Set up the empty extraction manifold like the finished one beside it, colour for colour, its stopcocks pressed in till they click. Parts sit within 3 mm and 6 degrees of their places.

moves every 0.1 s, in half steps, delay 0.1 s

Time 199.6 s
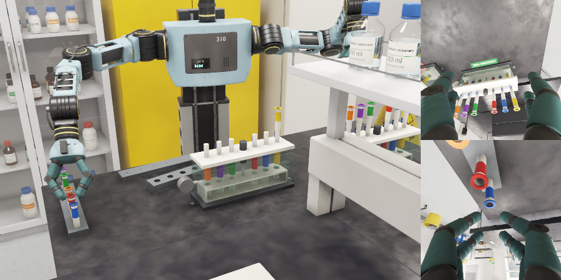C522 R413623472512582444598497518028t519478631i519522631m481522631r481479631e395563577 L625579594505597474598500519112t519566631i519434631m481434631r481566631e622567672

hold
R497508503
R497520503500500503500
R498530504
R498536504
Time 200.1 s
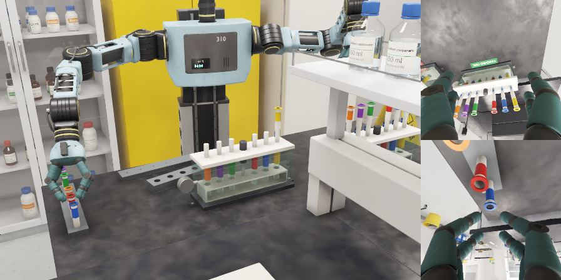C522 R413624472512582444598498518028t519478631i519522631m481522631r481479631e395563577 L625579594505597474598500519112t519566631i519434631m481434631r481566631e622567672

R498534504500500500500
R499530501
R500520503
hold
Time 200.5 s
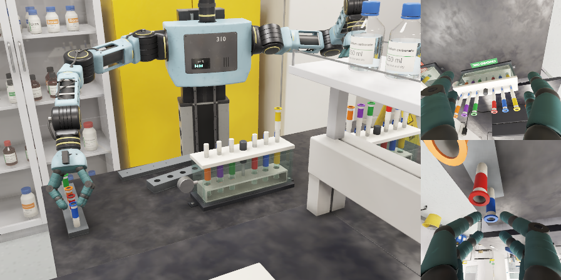C522 R413630472511582444598498518028t519478631i519522631m481522631r481479631e396565577 L625579594505597474598500519112t519566631i519434631m481434631r481566631e622567672

hold
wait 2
Rt500511500i500489500m500489500r500510500
hold
Rt500504500i500497500m500497500r500503500
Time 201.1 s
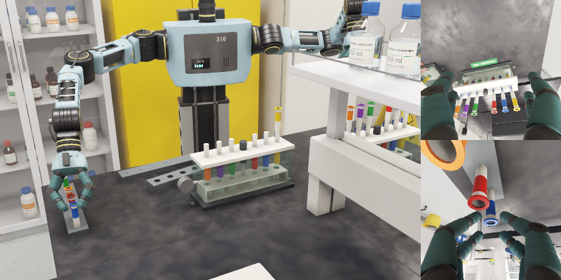C522 R413631472511582444598498518025t519480631i519521631m481520631r481480631e396566576 L625579594505597474598500519112t519566631i519434631m481434631r481566631e622567672

Rt500503499i500494498m500493498r500508498
Rt500507496i500487494m500488494r500513494
Rt500513495i500480492m500481492r500520491
R499490501
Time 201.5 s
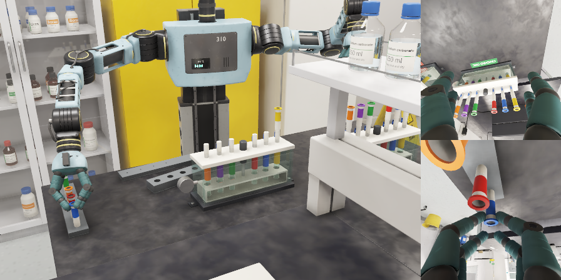C522 R413631472511582444598498518011t519486630i519514630m481510629r481490630e396566576 L625579594505597474598500519112t519566631i519434631m481434631r481566631e622567672

R499474501m500489495r500511495
R501448501
R503422503
R511394506500498500500e487460509
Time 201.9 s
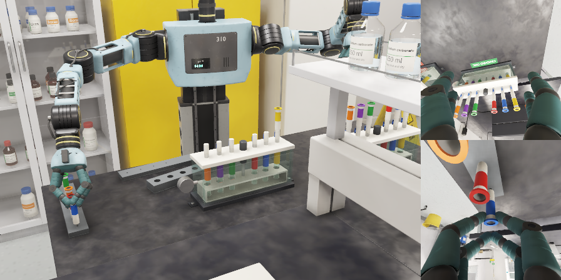C522 R413628472511582444598498518010t519487630i519513630m481506628r481495628e396565577 L625579593505597474598500519112t519566631i519434631m481434631r481566631e622567672

R521372511500494500500e488454514
R541362519500488500500e490450509
R562364530500484500500
R587380540500482500500
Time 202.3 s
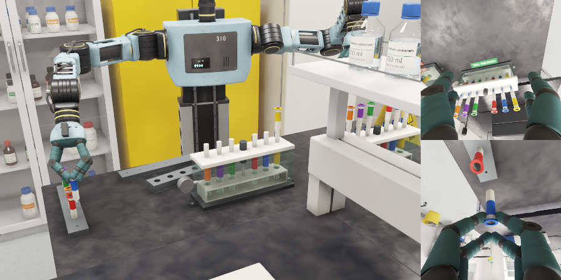C522 R416609473513582444598498520010t519487630i519513630m481506628r481495628e393558579 L625579594505597474598500519112t519566631i519434631m481434631r481566631e622567672

R608402548500480500500
R625428555500478500500
R637452559500476500500
R644468561501476499500
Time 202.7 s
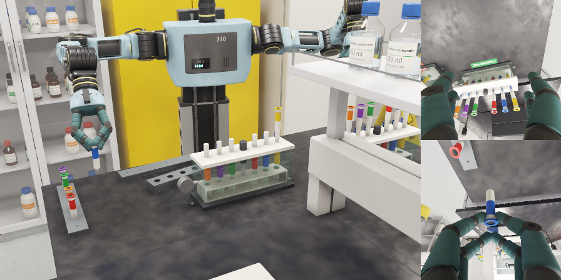C522 R432592480518582446595499530010t519487630i519513630m481506628r481495628e392553580 L625579594505597475598500519112t519566631i519434631m481434631r481566631e622567672

R647478564501476499500e521484481
R648484566501476499500e528484475
R648486566501476499500e534482472
R648486566501474499500e541480468
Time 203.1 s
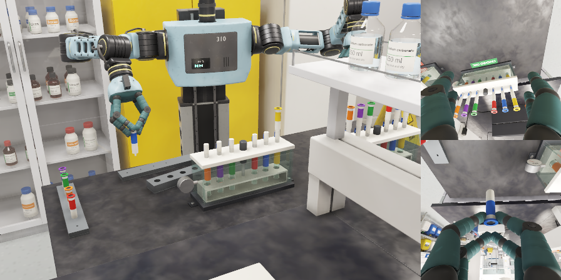C522 R456587490525582448591499542010t519487630i519513630m481506628r481495628e395551578 L625579593505597474598500519112t519566631i519434631m481434631r481566631e622567672

R647486564500474500500
R647486564500474500500
R645484566500476500500
R645484566501476499500
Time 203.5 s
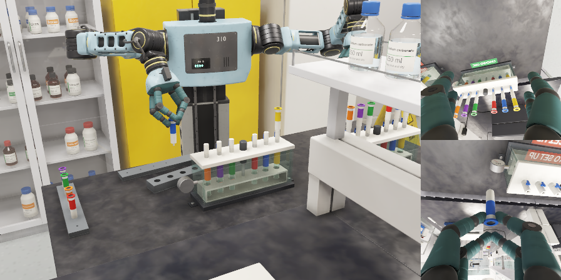C522 R480585500532582453584499554010t519487630i519513630m481506628r481495628e402547573 L625579594505597475598500519112t519566631i519434631m481434631r481566631e622567672

R645486566501476499500e578480462
R644484564500476497500
R644484564499478499500
R642484565499478499500
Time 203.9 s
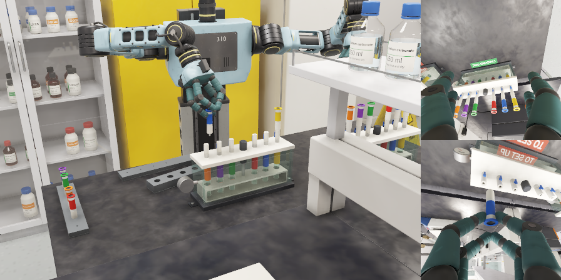C522 R505583511538582458576499565010t519487630i519513630m481506628r481495628e414544566 L625579594505597474598500519112t519566631i519434631m481434631r481566631e622567672

R642484565500480500500e606482477
R638490564501480499500e609484483
R631500559500482497500
R605512548500486497500
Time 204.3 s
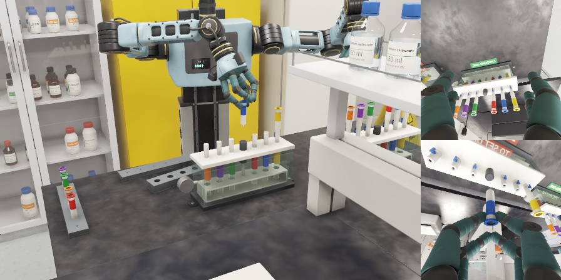C522 R528580521542583462568499573010t519487630i519513630m481506628r481495628e431541562 L625579594505597475598500519112t519566631i519434631m481434631r481566631e622567672

R568528533499490499500
R533530519
hold
hold
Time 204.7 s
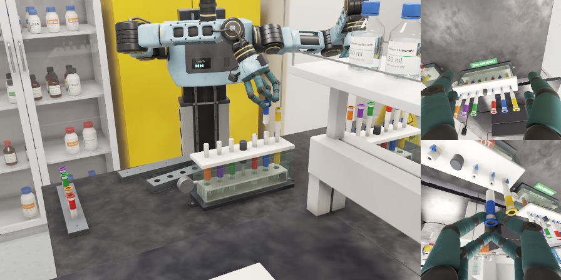C522 R543584528545582465563499578010t519487630i519513630m481506628r481495628e442542561 L625580594505597474598500519112t519566631i519434631m481434631r481566631e622567672

R499502501
hold
hold
hold
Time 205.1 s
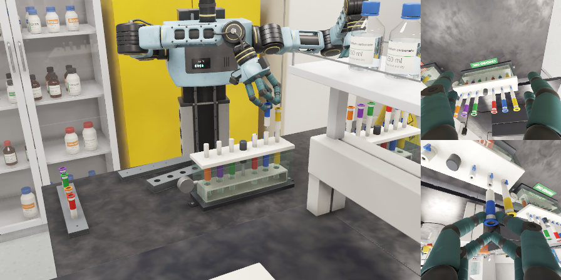C522 R543585528545582465563499578010t519487630i519513630m481506628r481495628e443543561 L625579594505597474598500519112t519566631i519434631m481434631r481566631e622567672

hold
R496498501
R494498503
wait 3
R496504501501500499500t500513494i500478489m500485492r500515492
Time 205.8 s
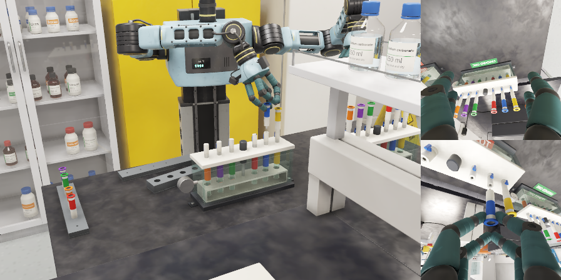C522 R543585528545582465563499578010t519487630i519513630m481506628r481495628e443543561 L625579594505597474598500519112t519566631i519434631m481434631r481566631e622567672

R496512501t500522489i500467479m500474483r500526482
R496522501t500525485i500463473m500470478r500530477
R497528503t500526485i500462472m500470477r500531476
R497528503m500470477
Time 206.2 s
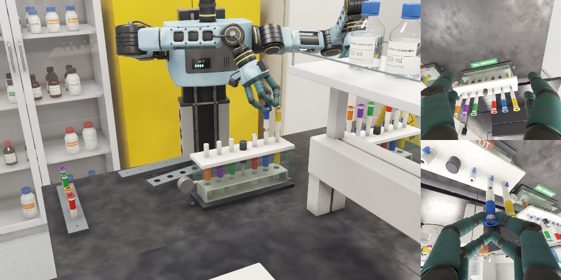C522 R543587528545582466563498578008t519488630i519512630m481505628r481495628e442544561 L625579594505597474598500519112t519566631i519434631m481434631r481566631e622567672

R497524503
R497520503
R499520501
R497516500
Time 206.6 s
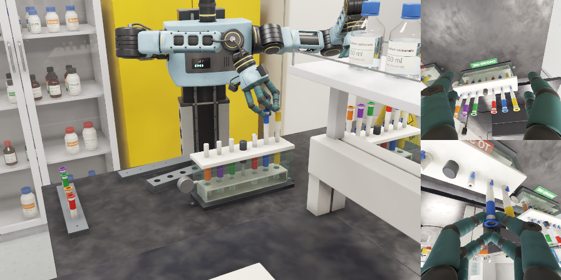C522 R543590528546582466563498578008t518488630i519512630m481505628r481496628e442546560 L625579594505597474598500519112t519566631i519434631m481434631r481566631e622567672

R497514500
R499506499
R499500499
hold
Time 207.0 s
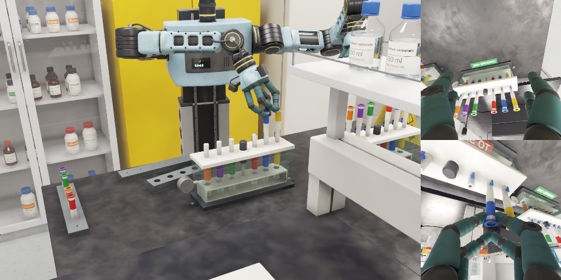C522 R543591528546582466563498578008t518488630i519512630m481505628r481496628e442546560 L625579594505597474598500519112t519566631i519434631m481434631r481566631e622567672

R499500501
hold
R497500503
hold
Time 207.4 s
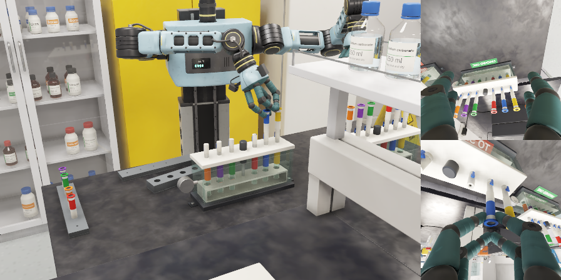C522 R543590528545582466563498578008t518488630i519512630m481505628r481496628e442546560 L625579594505597474598500519112t519566631i519434631m481434631r481566631e622567672

hold
Rt500513494i500478489m500483490r500517490
Rt499500500i500499500m500501500r500501500
Rt500498500i500502500m500502500r500498500
Rt500496500i500504500m500504500r500496500
R497500500t501493500i500507500m500509501r500489501
Rt501491501i500508500m500511502r500488502
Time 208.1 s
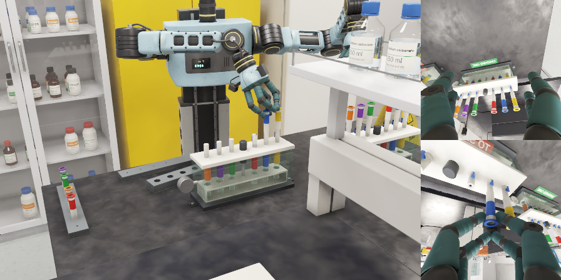C522 R543591528545582466563498578014t518485630i519515630m481508628r481493628e442546560 L625579594505597474598500519112t519566631i519434631m481434631r481566631e622567672

Rt500495501i500505500m500510502r500489502
Rm500507502r500493502
Rm500505501r500495501
Ri500500501m500503501
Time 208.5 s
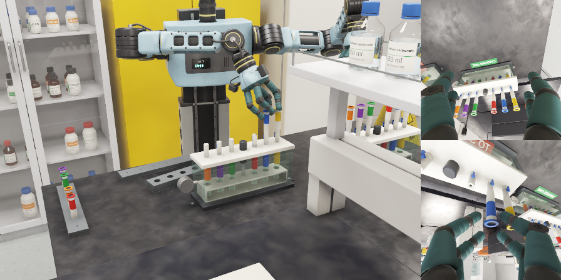C522 R543591528545582466563498578027t519478631i519521630m481518630r481481630e442546560 L625579594505597474598500519112t519566631i519434631m481434631r481566631e622567672

hold
hold
R497482503e504490502
R497462503e501480504
R496442501e498472507
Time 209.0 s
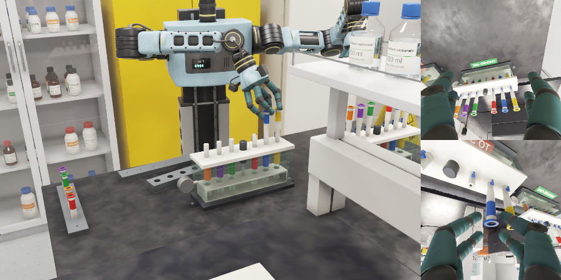C522 R543590528545582466563498578027t518478631i519522631m481521631r481479631e442546560 L625579594505597474598500519112t519566631i519434631m481434631r481566631e622567672

R485436498
R450456486
R411486473500502500500
R377516463501504499500
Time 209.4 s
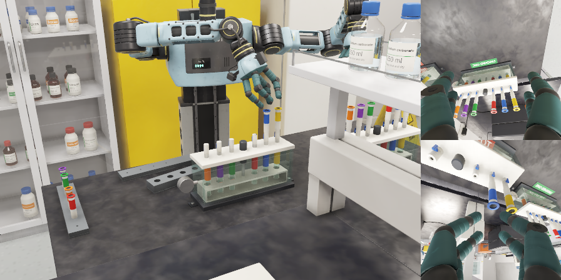C522 R540581527545582466563498578027t518478631i519522631m481521631r481479631e440542561 L625580594505597474598500519112t519566631i519434631m481434631r481566631e622567672

R358534456500506500500e383526517
R352542453500506500500e387528524
R351544454500506500500e389528533
R352546456501506501500
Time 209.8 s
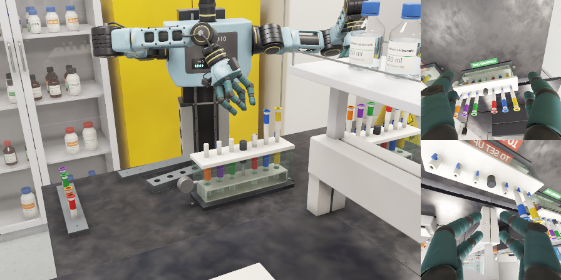C522 R519585520545582464565498576027t518478631i519522631m481521631r481479631e422545563 L625579593505597474598500518112t519566631i519434631m481434631r481566631e622567672

R352546456501506501500
R351546454501508501500
R350546453500508500500
R350546453500508500500
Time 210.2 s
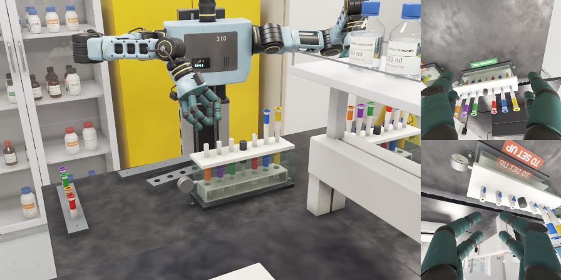C522 R496593512544582463567497574027t518478631i519522631m481521631r481479631e405551570 L625579594505597474598500519112t519566631i519434631m481434631r481566631e622567672

R351546454499508501500e438524551
R351546454499508501500e448520547
R351546454e455516546
R350546453500508500500e464516538
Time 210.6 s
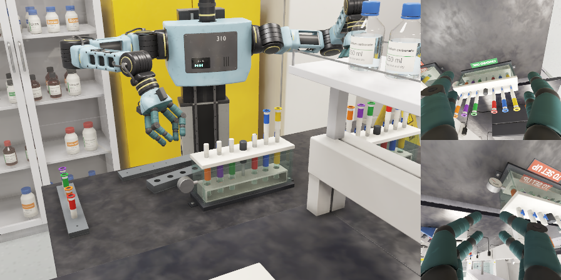C522 R471600503543582461570497571027t518478631i519522631m481521631r481479631e393556579 L625579594505597474598500519112t519566631i519434631m481434631r481566631e622567672

R350546453500508500500
R351546454499508501500
R351546454499508501500
R352544453
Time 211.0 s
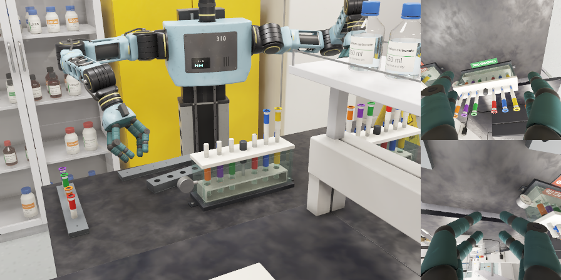C522 R447608495541582460573497569027t518478631i519522631m481521631r481479631e388559585 L625579594505597474598500519112t519566631i519434631m481434631r481566631e622567672

R354544454499506501500
R361544456500506503500
R373542461499506501500
R404540471e520514477
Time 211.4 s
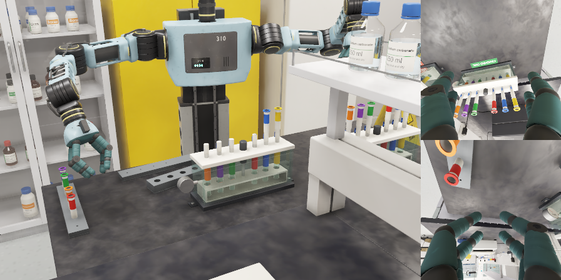C522 R423616487540582459575497566027t518478631i519522631m481521631r481478631e388562585 L625579594505597474598500519112t519566631i519434631m481434631r481566631e622567672

R436536480499504501500
R467524490
hold
hold
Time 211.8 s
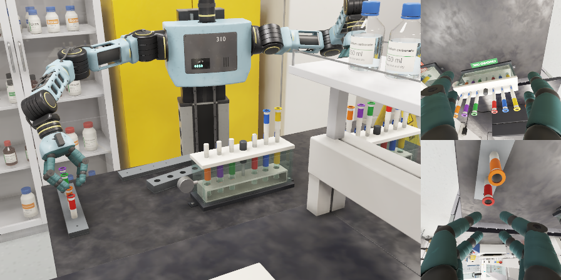C522 R410622483539582458576497565027t518478631i519522631m481521631r481478631e391564582 L625579593505597474598500519112t519566631i519434631m481434631r481566631e622567672

R499500501
hold
hold
R498510504
R500522506
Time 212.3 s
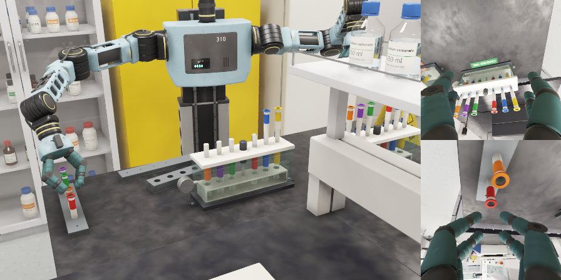C522 R410622483539582457576498565027t518478631i519522631m481521631r481478631e391564582 L625579594505597474598500519112t519566631i519434631m481434631r481566631e622567672

R500532506
R500536503500502500500
R500534503
R500530503
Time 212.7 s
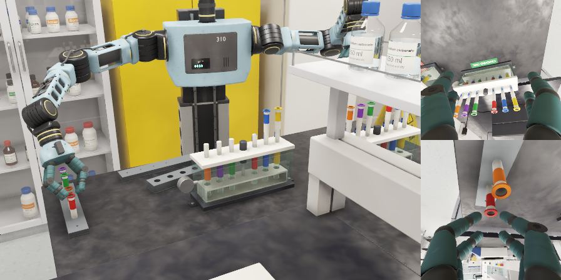C522 R409628483538582457577498564027t518478631i519522631m481521631r481478631e391566582 L625579594505597474598500519112t519566631i519434631m481434631r481566631e622567672

R500520503
hold
hold
hold
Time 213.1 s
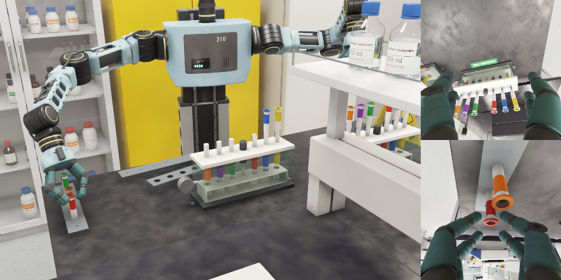C522 R409631483538582457577498564027t518478631i519522631m481521631r481478631e392568581 L625579594505597474598500519112t519566631i519434631m481434631r481566631e622567672

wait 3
R503498503
hold
R503498503
hold
hold
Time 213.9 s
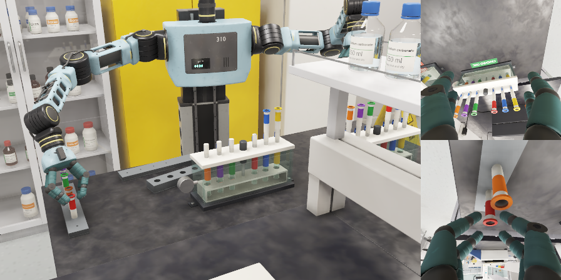C522 R410631483538582457577498564027t518478631i519522631m481521631r481478631e392568581 L625579594505597474598500519112t519566631i519434631m481434631r481566631e622567672

hold
Rt500511500i500489500m500489500r500511500
Rt500503500i500494499m500495499r500505499
Rt500503500i500495500m500496500r500504500
Rt500505500i500495500m500495500r500505500
Rt500505500m500496500r500504500
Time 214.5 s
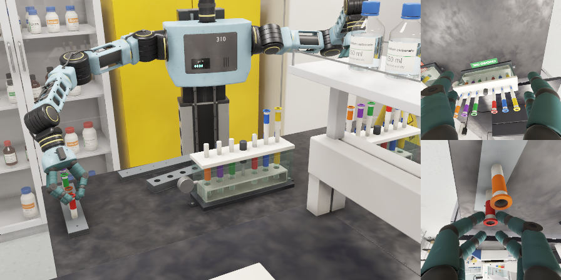C522 R410631483538582457577498564016t518483631i519515631m481516631r481484631e392568581 L625579594505597474598500519112t519566631i519434631m481434631r481566631e622567672

Rt500505500i500496500m500495500r500504500
Rt500502498i500493497m500496498r500504498
Rt500507496i500485493m500490495r500510495
Rt500512494i500479489m500484492r500516492
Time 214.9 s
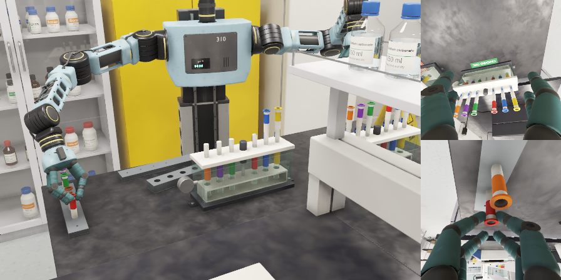C522 R410631483538582457577498564012t518486631i519514632m481511631r481488631e392568581 L625579594505597474598500519112t519566631i519434631m481434631r481566631e622567672

hold
R500490503i500481491
R500472503
R503444503
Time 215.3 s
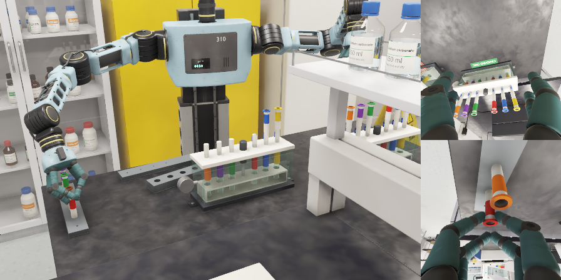C522 R410631483538582457577498564010t518486630i519512631m481505628r481494628e392568581 L625579593505597474598500519112t519566631i519434631m481434631r481566631e622567672

R508416503500498500500
R528394510
R556380520500496500500e481456517
R588382531500494500500e482458519
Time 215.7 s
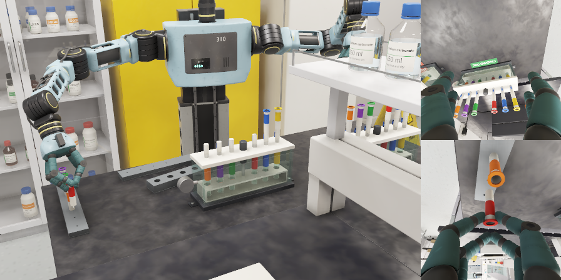C522 R411619483538582457577498564010t518486630i519512631m481505628r481494628e389564583 L625579594505597474598500519112t519566631i519434631m481434631r481566631e622567672

R614398540500494500500e488466514
R634420547500494500500e495472507
R648440550501492499500
R655454552501492499500
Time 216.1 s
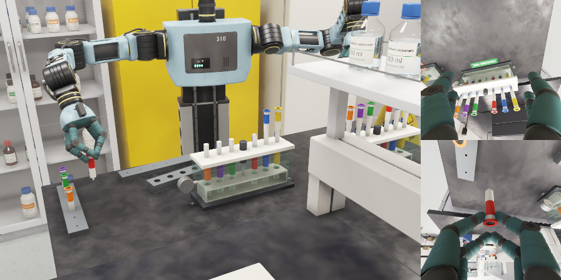C522 R428602489539582458575499566010t518486630i519512631m481505628r481494628e387558586 L625579594505597474598500519112t519566631i519434631m481434631r481566631e622567672

R659464553501492499500
R660466555501492499500
R657468555500490497500e533478465
R657468555499490499500e545478454
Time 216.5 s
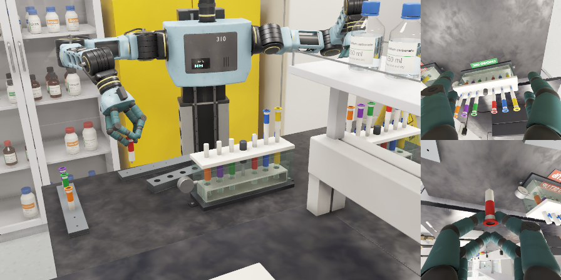C522 R453595497540582460572498569010t518486630i519512631m481505628r481494628e389555583 L625579594505597475598500519112t519566631i519434631m481434631r481566631e622567672

R657468555499490499500e555474450
R657466555500492500500
R656468553501492499500
R656466553501492499500
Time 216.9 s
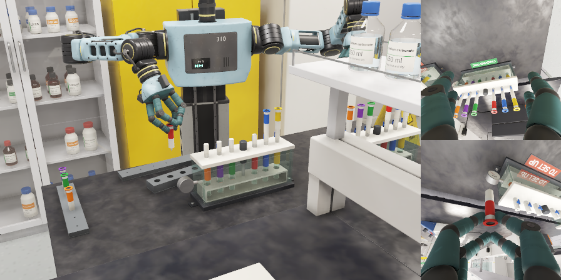C522 R479590506542582462569499573010t518486630i519512631m481505628r481494628e397551576 L625579594505597475598500519112t519566631i519434631m481434631r481566631e622568672

R656466553500492497500
R654466555499492499500e602468451
R654468555499492499500e610466458
R650472553500492500500e614468465
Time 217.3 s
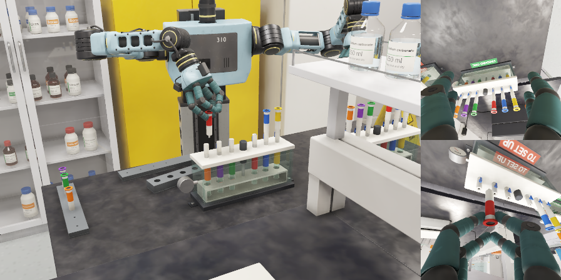C522 R505585514544582464566498575010t518486630i519512631m481505628r481494628e412547567 L625579594505597474598500519112t519566631i519434631m481434631r481566631e622568672

R642482550e616474473
R618498541500494497500
R579518528
R542526516
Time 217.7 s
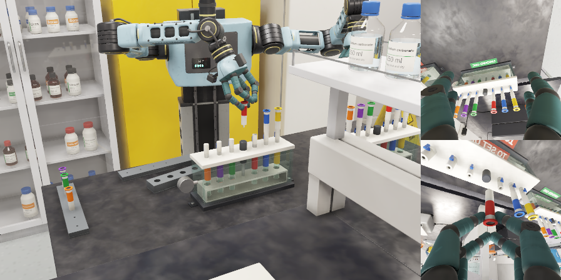C522 R529582522545583466563498578010t518486630i519512631m481505628r481494628e431542562 L625580594505597475598500519112t519566631i519434631m481434631r481566631e622567672

hold
hold
hold
hold
